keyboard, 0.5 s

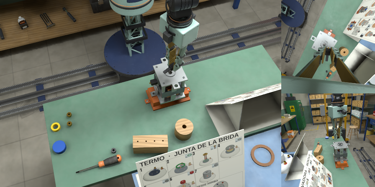R 108 993 770, -1 100 -2, 63 0 -77, 21. Base. Camera 1286, -2 85 53, 100 3 0

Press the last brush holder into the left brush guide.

> d84 r4 w47 e16 x11
